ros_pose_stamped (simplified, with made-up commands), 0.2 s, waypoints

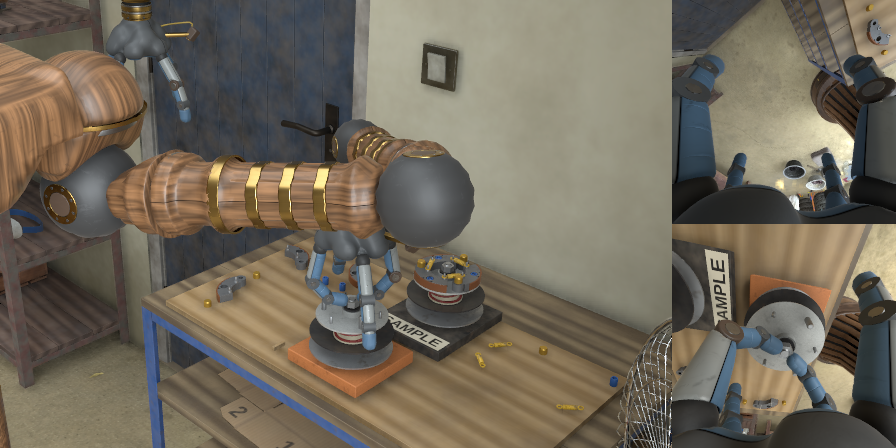R 467 -428 130, 0 0 -100, -66 75 0, 15, tips 0 -16 162, 119 0 175, 1 18 162, -123 0 174. L 665 187 313, 0 0 -100, 0 -100 0, 195, tips 0 110 179, 110 0 179, 0 -110 179, -110 0 179. Camera -689 -1043 900, 79 44 -43, 50 -87 2
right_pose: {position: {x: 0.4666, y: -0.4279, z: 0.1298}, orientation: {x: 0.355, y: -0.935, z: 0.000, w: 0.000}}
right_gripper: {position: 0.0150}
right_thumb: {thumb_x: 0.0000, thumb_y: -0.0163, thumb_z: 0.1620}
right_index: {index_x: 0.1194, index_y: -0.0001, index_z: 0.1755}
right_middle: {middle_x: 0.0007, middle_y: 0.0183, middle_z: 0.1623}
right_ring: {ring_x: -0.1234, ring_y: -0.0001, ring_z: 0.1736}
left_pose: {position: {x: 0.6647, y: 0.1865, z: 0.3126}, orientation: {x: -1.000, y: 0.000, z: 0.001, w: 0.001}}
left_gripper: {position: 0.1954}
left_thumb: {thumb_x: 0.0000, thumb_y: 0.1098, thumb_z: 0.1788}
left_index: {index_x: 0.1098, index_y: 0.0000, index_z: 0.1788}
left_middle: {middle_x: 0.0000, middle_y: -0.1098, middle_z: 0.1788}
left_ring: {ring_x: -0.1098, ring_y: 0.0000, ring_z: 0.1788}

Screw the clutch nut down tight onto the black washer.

right_pose: {position: {x: 0.4674, y: -0.4270, z: 0.1302}, orientation: {x: 0.161, y: -0.987, z: 0.001, w: -0.004}}
right_gripper: {position: 0.0000}
right_thumb: {thumb_x: 0.0000, thumb_y: -0.0126, thumb_z: 0.1593}
right_index: {index_x: 0.1166, index_y: -0.0001, index_z: 0.1767}
right_middle: {middle_x: 0.0002, middle_y: 0.0111, middle_z: 0.1573}
right_ring: {ring_x: -0.1188, ring_y: -0.0001, ring_z: 0.1755}
left_pose: {position: {x: 0.6647, y: 0.1863, z: 0.3124}, orientation: {x: -1.000, y: 0.000, z: 0.001, w: 0.001}}
